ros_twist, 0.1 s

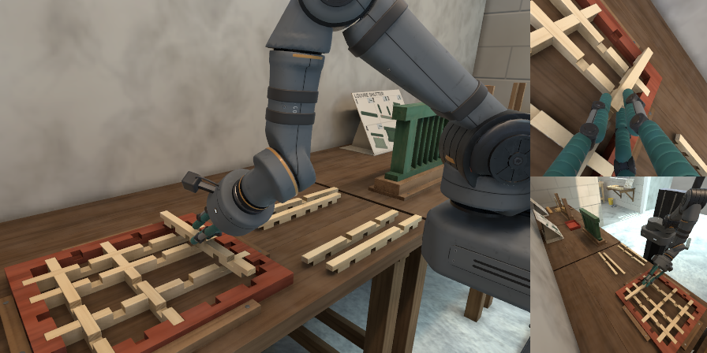R 517 335 65, 78 -1 -63, 63 0 78, 21. Base. Camera -51 684 397, 70 -64 -31, -67 -74 1

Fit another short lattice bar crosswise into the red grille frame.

twist: {linear: {x: -0.010, y: -0.005, z: -0.016}, angular: {x: 0.04, y: 0.00, z: 0.00}}
gripper: {position: 0.009}
cmd_vel: {linear: {x: 0.000, y: 0.000}, angular: {z: 0.00}}
